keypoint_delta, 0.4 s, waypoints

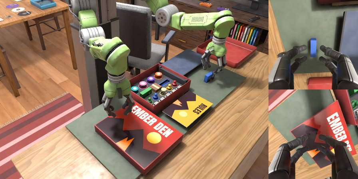R -59 619 636, 0 100 0, 97 -1 25, 29, tips 18 -23 147, 18 23 147, -18 22 147, -18 -22 146. L 395 662 982, 0 100 0, -63 0 77, 36, tips 18 26 146, 18 -26 146, -18 -25 146, -18 26 146. Base. Camera 1546, 0 63 78, 100 0 0

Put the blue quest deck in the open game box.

R500500500496500499504500501t500500500i500501500m500500500r500500500 L500509500502500496497500504t500496499i500505498m500505498r500495498 B500500500
